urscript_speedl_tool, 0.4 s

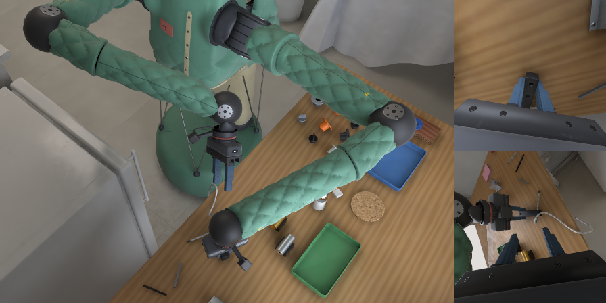R -8 1144 637, -4 77 -64, -50 54 68, 50. L -6 1271 491, -4 99 11, -92 0 -38, 23. Camera 2092, 0 84 54, 100 0 0

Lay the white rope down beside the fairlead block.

speedl(in_tool([0.000, 0.000, 0.000, 0.00, 0.00, 0.00]), a=5) # right
rq_move(138) # right
speedl(in_tool([-0.001, -0.001, 0.000, -0.01, 0.02, 0.00]), a=5) # left
rq_move(154) # left
